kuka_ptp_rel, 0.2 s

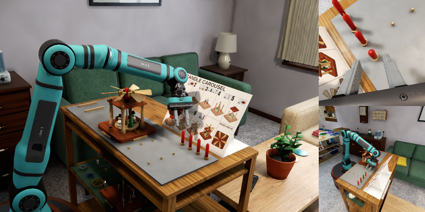R joints 12 12 97 -34 82 -68, 691 -262 106, -25 -51 -82, -90 44 0, 38. Base. Camera -205 -1133 675, 61 70 -36, 77 -64 4

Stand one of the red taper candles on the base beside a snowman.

PTP_REL {A1 0.51, A2 0.16, A3 1.20, A4 -0.71, A5 -1.27, A6 1.09}
